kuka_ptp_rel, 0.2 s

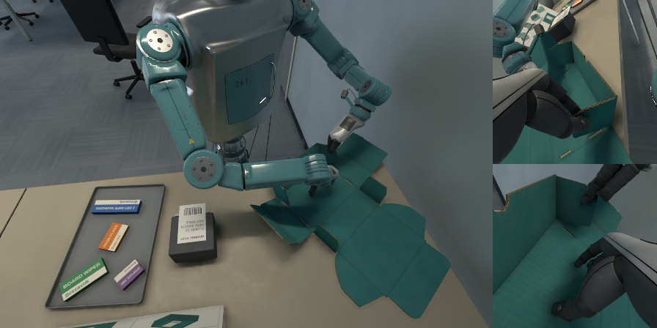R joints 58 16 -71 79 71 -56 -33, 469 27 797, 1 0 -100, 11 99 0, 44, tips 15 7 124, 14 89 125, 6 44 67. L joints 39 39 -40 109 76 -78 -43, 414 136 864, 0 -1 -100, -4 100 -1, 0, tips 17 -37 124, 17 -52 126, 6 -45 63. Torso joints 299. Base. Camera 622 -446 1464, -47 41 -78, 66 75 0

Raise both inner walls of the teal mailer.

R: PTP_REL {A1 -0.01, A2 0.05, A3 -0.01, A4 0.13, A5 -0.06, A6 0.00, A7 0.09}
R: GRIP(45.7)
R: SET_thumb({thumb_x -0.7, thumb_y -1.8, thumb_z -0.1})
R: SET_index({index_x -0.3, index_y 1.3, index_z -0.4})
R: SET_middle({middle_x 0.0, middle_y 0.0, middle_z 2.3})
L: GRIP(0.1)
L: SET_thumb({thumb_x -0.8, thumb_y 2.5, thumb_z 0.4})
L: SET_index({index_x -1.2, index_y -2.2, index_z 0.3})
